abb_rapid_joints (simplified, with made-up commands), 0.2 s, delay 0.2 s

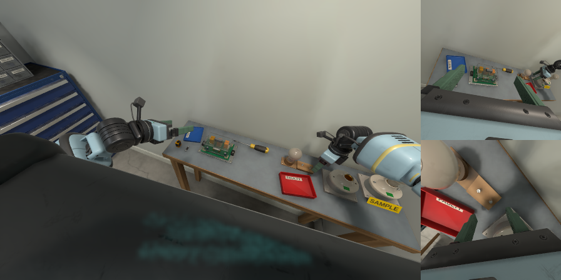R joints 77 37 -88 53 -96 73 -34, 558 -369 65, -1 0 -100, 77 -63 -1, 64. L joints 8 56 -8 140 38 -52 -136, 419 246 280, 80 -39 -44, -30 -91 27, 110. Torso joints 519. Base. Camera 83 23 641, 63 19 -75, 29 -96 0
T_ROB_R: MoveAbsJ [77.5,37.0,-88.2,53.5,-96.4,73.1,-33.6], v10, fine, tool0;
T_ROB_R: g_MoveTo 64.0;
T_ROB_L: MoveAbsJ [8.5,56.4,-8.3,140.4,37.8,-52.4,-136.1], v10, fine, tool0;
T_ROB_L: g_MoveTo 110.0;
Set_torso [519.2];
Set_base [0.0,0.0,0.0];

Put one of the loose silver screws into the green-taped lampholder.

T_ROB_R: MoveAbsJ [77.2,36.3,-88.1,52.3,-96.4,72.8,-34.2], v30, fine, tool0;
T_ROB_R: g_MoveTo 24.0;
Set_base [0.0,-0.2,0.0];
